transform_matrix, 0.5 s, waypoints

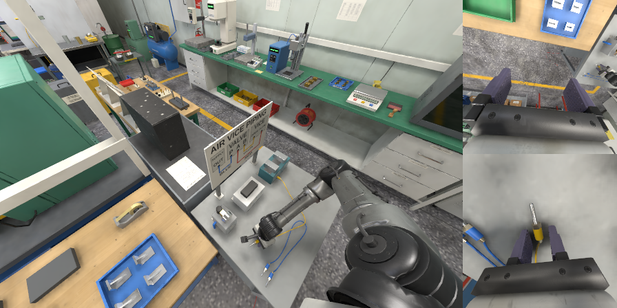R 227 -270 866, 5 15 -99, 94 -34 0, 31. L 403 331 1397, 0 0 -100, 0 -100 0, 94. Base. Camera 213 -56 1717, 44 -47 -77, -73 -69 0
right matrix: 0.336 0.940 0.050 0.227 0.929 -0.340 0.147 -0.270 0.155 -0.003 -0.988 0.866; gripper: 0.031
left matrix: 1.000 0.000 0.000 0.403 0.000 -1.000 0.000 0.331 0.000 0.000 -1.000 1.397; gripper: 0.094
base: 0.000 0.000 0.000

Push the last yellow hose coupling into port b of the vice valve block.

right matrix: 0.336 0.941 0.050 0.227 0.929 -0.339 0.147 -0.269 0.155 -0.003 -0.988 0.865; gripper: 0.000
left matrix: 1.000 0.000 0.000 0.404 0.000 -1.000 0.000 0.331 0.000 0.000 -1.000 1.397
